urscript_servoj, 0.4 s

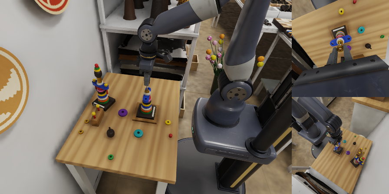R joints 2 15 103 0 62 -3, 408 -14 216, 0 0 -100, 0 100 0, 21. Torso joints 471. Base. Camera 310 577 677, 12 -72 -68, -98 -19 2
servoj([0.0402, 0.2664, 1.8008, -0.0007, 1.0746, -0.0440])
rq_move(205)
set_torso([0.471])
set_base([0.000, 0.000, 0.0000])

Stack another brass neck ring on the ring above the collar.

servoj([0.0413, 0.2918, 1.8202, -0.0006, 1.0296, -0.0450])
rq_move(228)
